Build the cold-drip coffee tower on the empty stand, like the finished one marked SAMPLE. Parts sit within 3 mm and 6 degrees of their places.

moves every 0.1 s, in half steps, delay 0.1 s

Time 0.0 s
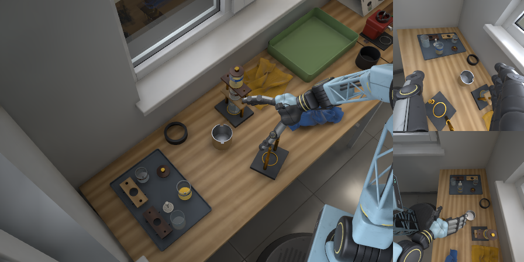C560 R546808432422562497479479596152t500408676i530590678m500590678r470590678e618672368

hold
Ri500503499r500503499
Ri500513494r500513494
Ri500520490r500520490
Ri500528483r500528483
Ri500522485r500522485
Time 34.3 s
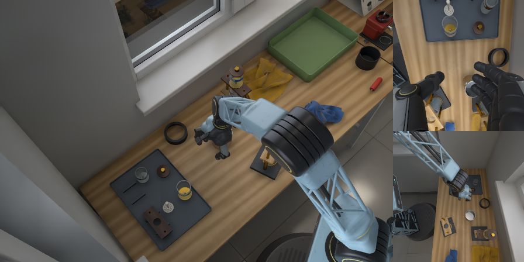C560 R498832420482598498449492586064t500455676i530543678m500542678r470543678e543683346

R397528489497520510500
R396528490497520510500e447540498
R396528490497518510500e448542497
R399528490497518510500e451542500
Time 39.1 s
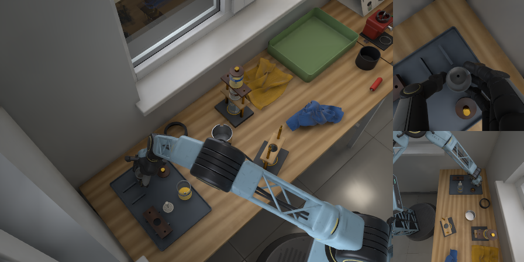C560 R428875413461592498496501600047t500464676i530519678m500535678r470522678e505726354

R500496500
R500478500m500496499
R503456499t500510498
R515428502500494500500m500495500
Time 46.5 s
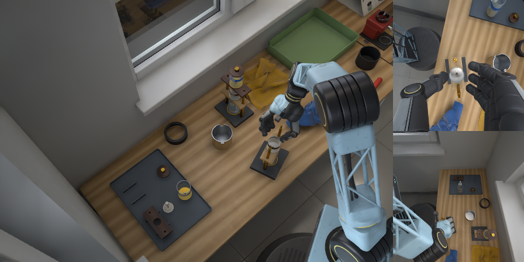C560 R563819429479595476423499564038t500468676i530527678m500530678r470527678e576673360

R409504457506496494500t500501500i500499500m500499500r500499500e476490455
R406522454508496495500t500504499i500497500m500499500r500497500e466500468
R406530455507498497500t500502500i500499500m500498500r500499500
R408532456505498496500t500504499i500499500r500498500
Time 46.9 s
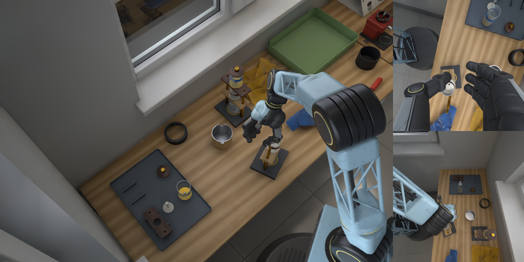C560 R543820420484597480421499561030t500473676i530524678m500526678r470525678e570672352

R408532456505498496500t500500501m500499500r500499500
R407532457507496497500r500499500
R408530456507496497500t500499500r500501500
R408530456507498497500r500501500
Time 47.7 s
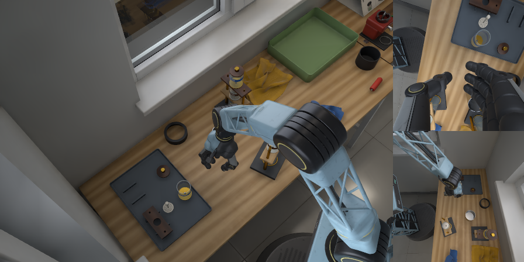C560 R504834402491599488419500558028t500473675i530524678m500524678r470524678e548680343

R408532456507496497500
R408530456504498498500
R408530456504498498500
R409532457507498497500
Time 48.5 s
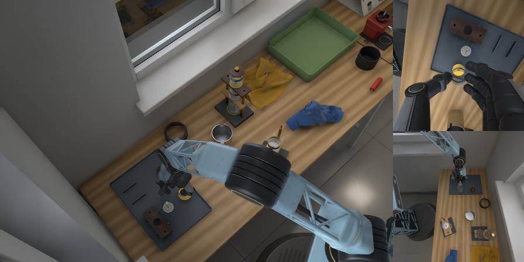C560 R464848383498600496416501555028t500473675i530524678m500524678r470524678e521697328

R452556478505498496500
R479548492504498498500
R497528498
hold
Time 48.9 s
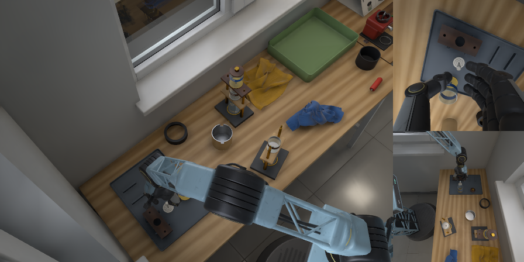C560 R456859379502600500415502553028t500473675i530524678m500524678r470524678e513706326

R502500501
hold
hold
R500516500
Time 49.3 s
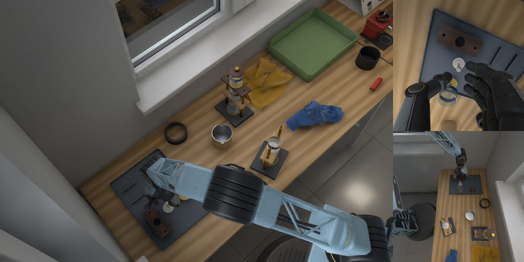C560 R456860379501600500415501553028t500473675i530524678m500524678r470524678e513705326

R500532500
R500542500
R500540500t500501500i500499500m500498500r500498500
R502534501t500504500i500495500m500495500r500495500
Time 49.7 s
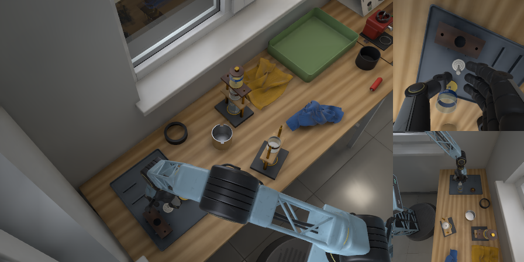C560 R456868379501600500415501553027t500473675i530524678m500524678r470524678e510710328

R500524500
R500510500t500504500i500495500m500495500r500495500
Rt500504500i500495500m500495500r500495500
Rt500504500i500495500m500495500r500495500
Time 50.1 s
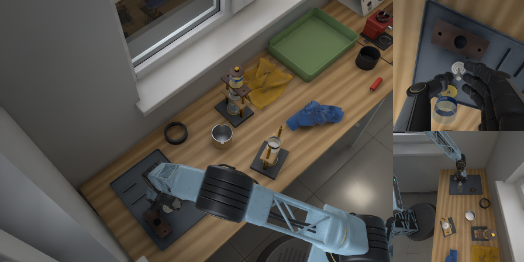C560 R456871379501600500415501553018t500477675i530519678m500519678r470519678e508712329

Rt500504500i500495500m500495500r500495500
Rt500504500i500495500m500495500r500495500
Rt500501500i500495500m500498500r500495500
Rt500499500i500495500m500500499r500495500
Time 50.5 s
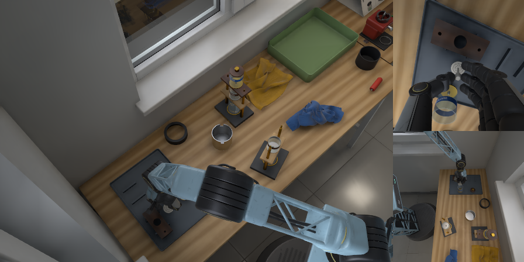C560 R456871379501600500415501553011t500481676i530512678m500515679r470512678e509712329

Ri500495500m500500499r500495500
Rt500501500i500500499m500498500r500499500
Rt500504499i500500499m500496499r500500499
Rt500507498i500499499m500495499r500499499
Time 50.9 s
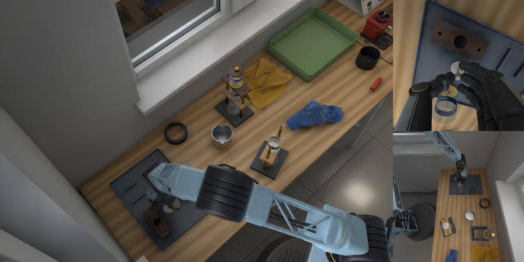C560 R456871379501600500415501553011t500480676i530510677m500515678r470509678e509712329

Rt500508497m500495498r500498498
Rm500494498r500498499
Rt500506498i500498500
Rm500493498
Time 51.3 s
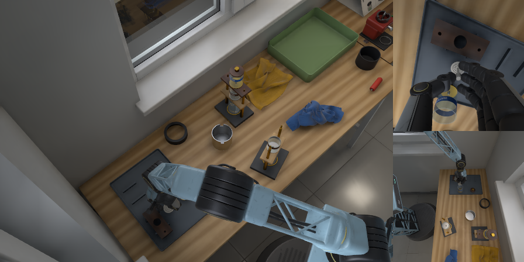C560 R456871379501600500415501553009t500483675i530508677m500515678r470507676e509712329

hold
Rr500499500
hold
R500488500
R500468500
R503438502m500491497e526466481
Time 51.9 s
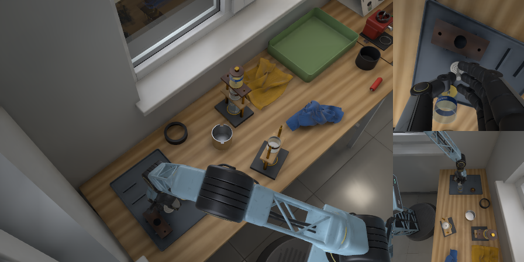C560 R456869379501600500415501553009t500483675i530507677m500516679r470506676e510710328

R507410504
R516398512
R528398524
R543410540
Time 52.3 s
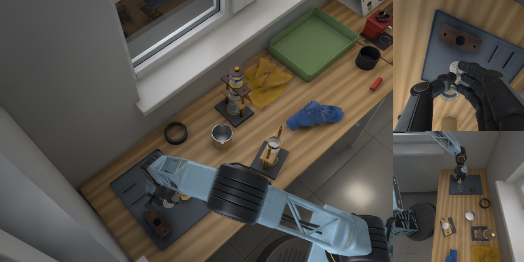C560 R459848382500600500415500553009t500483675i530507677m500515679r470506676e520698325

R558422551498498499500
R569440560e549458520
R574454566
R579466567
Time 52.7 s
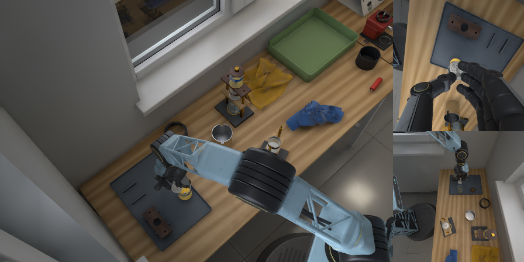C560 R471835392500600499415501553009t500483675i530507677m500515679r470506676e531688330

R582470569501500498500
R586472566
R587472560
R591472558501498498500
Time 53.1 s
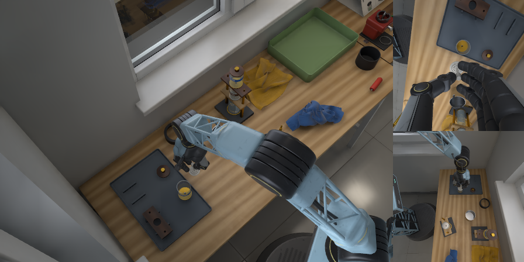C560 R489828407500600499415501553009t500483675i530507677m500515679r470506676e541682337

R593472554
R596472549e544478515
R598472543e547478512
R598470539e549476511
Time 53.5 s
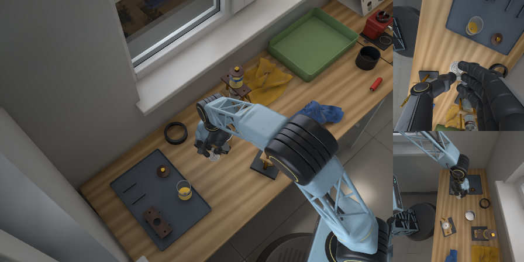C560 R512822419500600500414501552009t500483675i530507677m500515679r470506676e552677341

R603470535e550476510
R603472530e552478506
R603472523498498499500e556478504
R605472519e556480501
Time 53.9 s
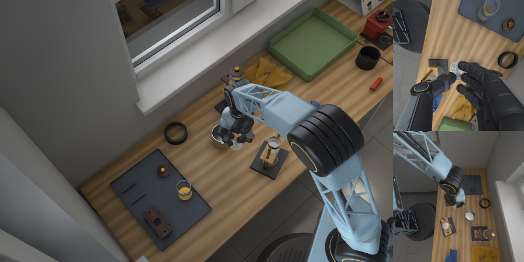C560 R534815425500600499414501551009t500483675i530507677m500515679r470506676e564672342

R607472521
R606474518
R606476518
R592502514
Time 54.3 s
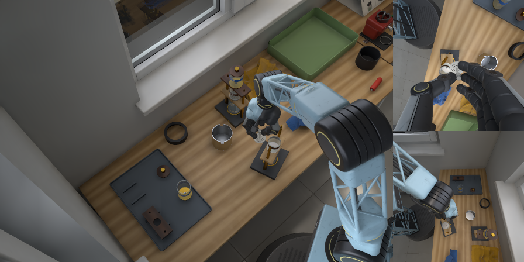C560 R554810429500600499414501551009t500483675i530507677m500515679r470506676e576667342

R564546511t500504499m500490496
R534570506
R512564503
R503540499
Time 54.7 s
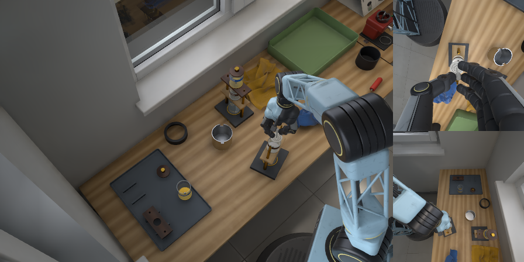C560 R566820430501600498414501551009t500483675i530507677m500515679r470506676e573670349

R499518497
hold
R500498500
hold
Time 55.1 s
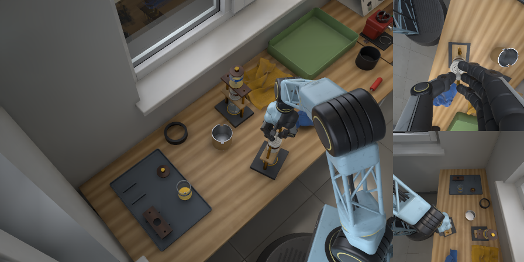C560 R566823430501600499414501551009t500482676i530507677m500515679r470506676e572671350

hold
hold
R496506502500498500500
R492512505
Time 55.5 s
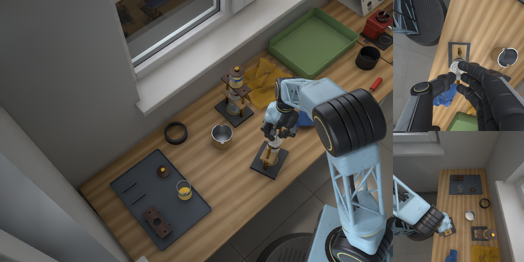C560 R566824431501600499413501550009t500482676i530507677m500515679r470506676e572671351

R494516506
R499520502
R501530498
R500540500502500501500
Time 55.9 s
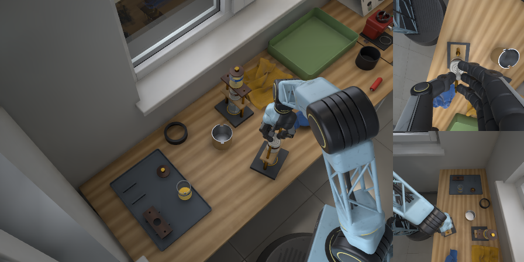C560 R565828431501600499413501550009t500482676i530507677m500515679r470506676e569673354

R500542500
R500536500e478516521
R500526500e481514516
R500520500e490510513
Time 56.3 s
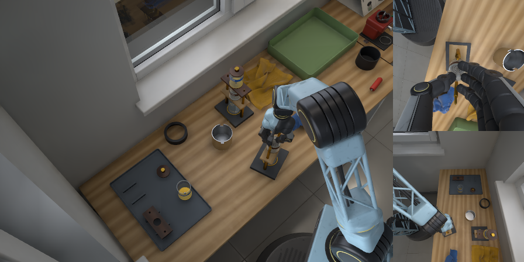C560 R565836431500600499413501550009t500482676i530507677m500515679r470506676e565677359

Re498504508
R501502498
hold
hold
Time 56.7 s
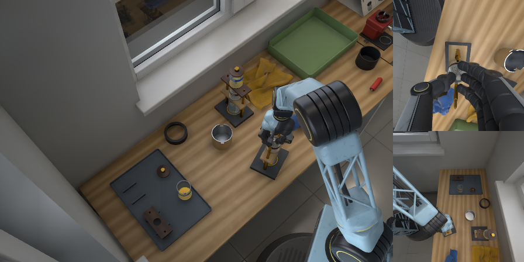C560 R565838431500600499414501550009t500482676i530506677m500515679r470506676e564677360

Rt500504499m500492497
R500500500t500501500m500497499
Rt500499500m500501500
Ri500501500r500501500
Rt500499500i500502500m500501500r500502500
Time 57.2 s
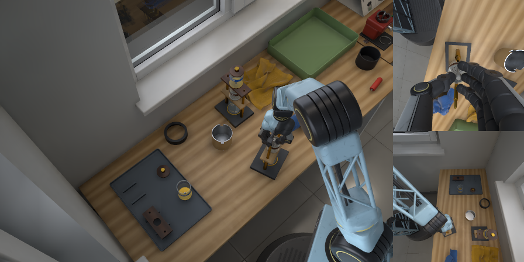C560 R565837431500600499413501550012t500481676i530506677m500516679r470506676e564677360

Rt500499500m500501500
Rt500497499i500504500m500503499r500504500
Rt500496499i500504500m500504499
Rt500497500m500503500r500503500
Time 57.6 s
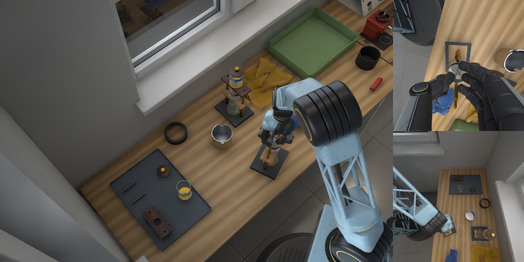C560 R565838431500600499413501550017t500478675i530510676m500519678r470510676e564677360

Rt500499500
hold
hold
R500476500t500497501i500506501m500503501r500506501
R500448500i500508501r500508501
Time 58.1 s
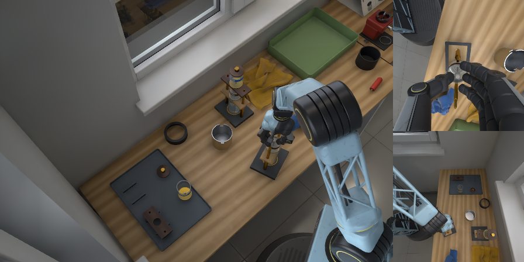C560 R565834431500600499413501550020t500477676i530514677m500520679r470514677e565676359

R498420496500496500500t500494501i500511501m500505500r500511501
R488410493500488500500t500492500i500512501m500507499r500511501
R460432478500480500500t500490500i500512501m500509500r500512501
R432468458498474499500t500488500i500512501m500510500r500512501
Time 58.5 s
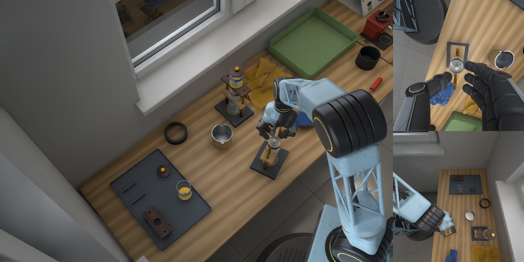C560 R562819429500600500410500543033t500470676i530526678m500527678r470525678e574669347

R415504448499474497500t500488500i500512500m500511500r500512500
R411522446500476500500t500488500i500512500m500512500r500512500
R412528444500478500500t500488500i500512500m500512500r500512500
R414528445500478500500i500509500m500509500r500510500
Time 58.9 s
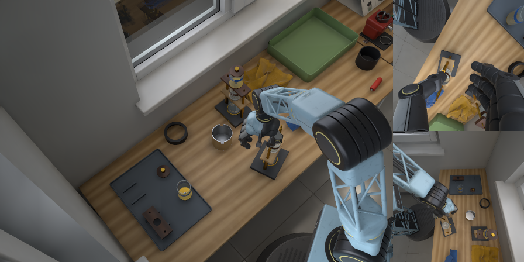C560 R544822418501600500403501526060t500457676i530540678m500540678r470539678e570669342

R411528446499478502500t500495500
R411528446499478502500
R413528447499478502500e457516486
R411528446499478502500
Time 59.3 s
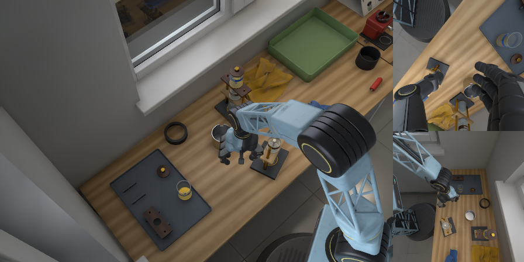C560 R525828406501600500400501509069t500453676i530545678m500545678r470545678e561672339

R412528444499478502500
R414528445500478500500
R414530445500478500500
R411530446499478502500
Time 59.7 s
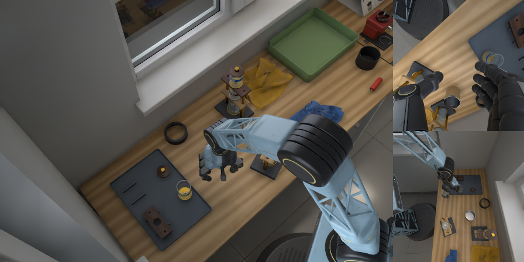C560 R506835394502600500400502493069t500453676i530545678m500545678r470546678e551677337

R413528447499478502500
R413526447499478502500
R412528444501476503500
R414530445501476503500e449530481
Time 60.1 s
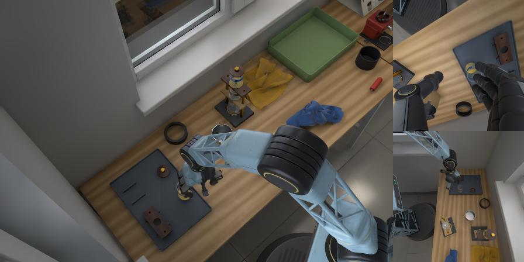C560 R487841383502600500403502476069t500453676i530545678m500545678r470546678e541682334

R413528447499478502500
R411528446499478502500
R413528447499478502500
R414530445500478500500
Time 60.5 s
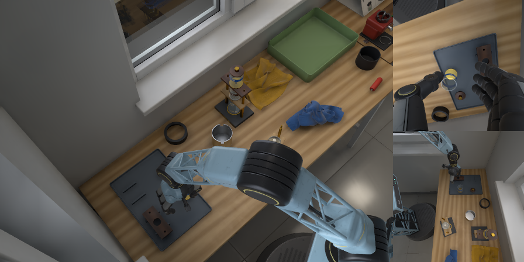C560 R465848370502600500409501458069t500453676i530545678m500545678r470546678e530690330

R417540447502478501500
R423552453501476503500
R442568465499474502500
R460578478499476502500e449558507
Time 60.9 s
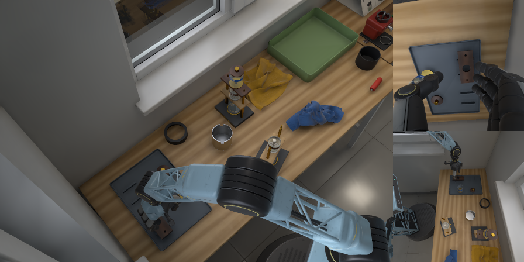C560 R451861361502600500418502442069t500453676i530545678m500545678r470546678e518701328

R479570488499482502500
R491550495499488502500
R500524500501494503500
hold
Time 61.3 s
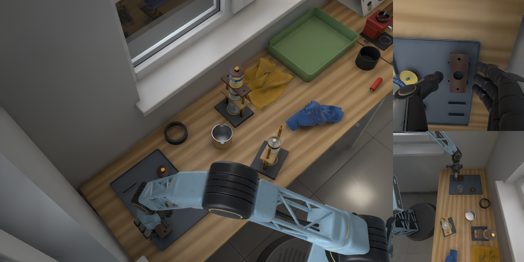C560 R449870360501600500423501436069t500453676i530545678m500545678r470546678e511708330

hold
hold
hold
R500500500
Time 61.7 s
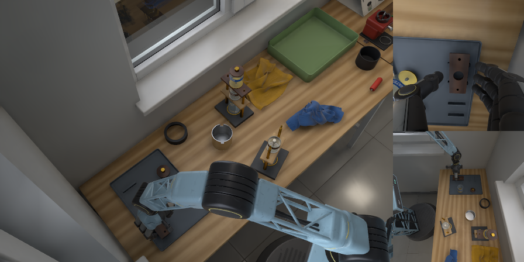C560 R449870359501600500423501436069t500453676i530545678m500545678r470546678e512708330

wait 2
R499516502
R499532502
R499542502498500499500
R500542500t500502500i500498500m500498500r500498500
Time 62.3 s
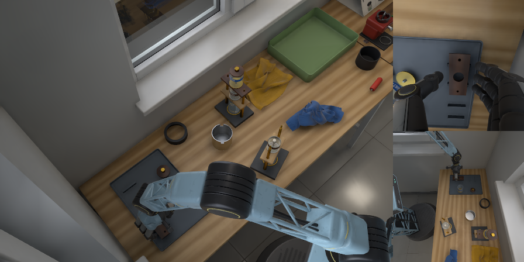C560 R449874360501600500423501436069t500453676i530545678m500545678r470546678e509712331

R500534500t500505500i500495500m500495500r500495500
R501524498
R500512500t500505500i500495500m500495500r500495500
R502504501t500505500i500494500m500494500r500495500
